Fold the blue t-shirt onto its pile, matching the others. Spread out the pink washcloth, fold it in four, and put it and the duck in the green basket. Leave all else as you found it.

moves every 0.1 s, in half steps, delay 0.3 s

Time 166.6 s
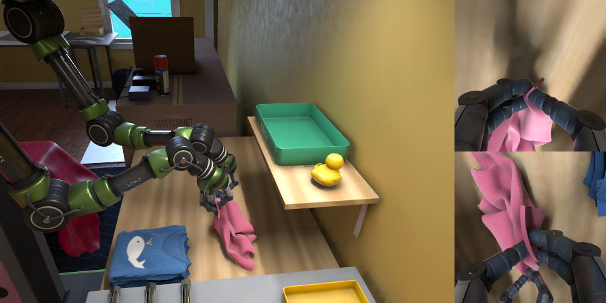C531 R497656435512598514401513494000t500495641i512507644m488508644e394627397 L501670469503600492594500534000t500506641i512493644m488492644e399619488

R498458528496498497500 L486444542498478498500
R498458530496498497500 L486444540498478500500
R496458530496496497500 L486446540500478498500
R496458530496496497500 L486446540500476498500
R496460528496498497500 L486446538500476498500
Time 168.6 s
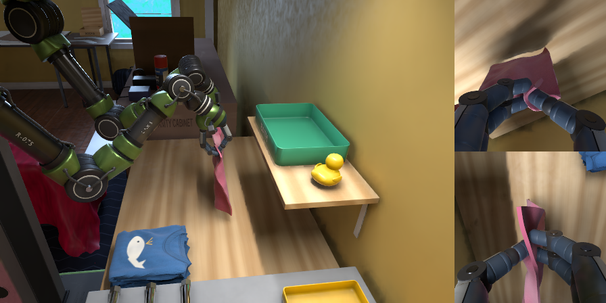C531 R496621460517598504403517484000t500495641i512507644m488508644e409618415 L490622503514599496548497588000t500506641i512493644m488492644e403617495

R497488504 L495484507
R498492500 L495490505500496500500
L498494502
R498498498
hold
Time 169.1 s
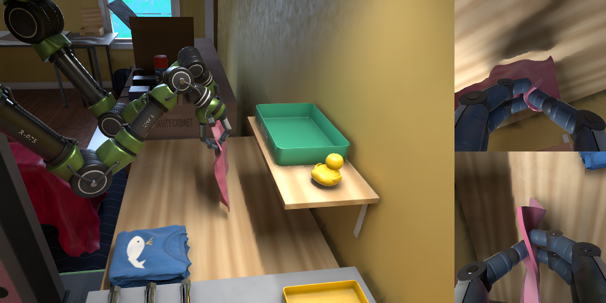C531 R495617462517598503403517483000t500495641i512507644m488508644e411616417 L489617506514599497541497591000t500506641i512493644m488492644e406616495

hold
hold
hold
hold
hold
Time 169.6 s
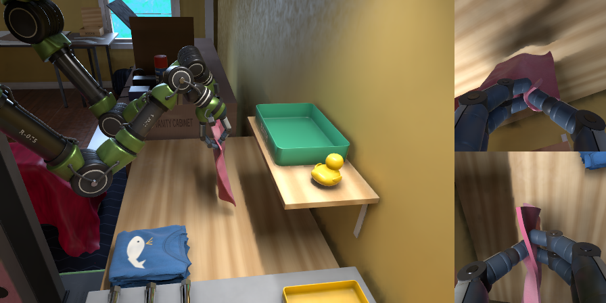C531 R495617462517598503403517483000t500495641i512507644m488508644e412616418 L489617506514599497540497591000t500506641i512493644m488492644e406616496

hold
hold
hold
hold
hold
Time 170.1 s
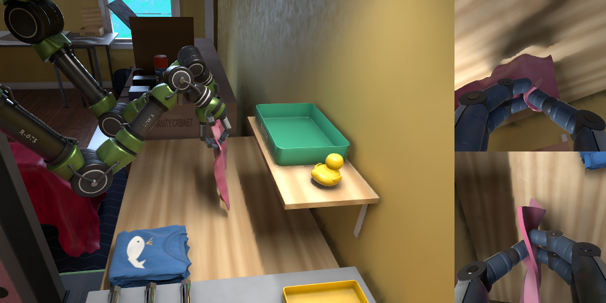C531 R495617462517598503403517483000t500495641i512507644m488508644e412616418 L489617506514599497540497591000t500506641i512493644m488492644e406616496

hold
hold
hold
hold
hold
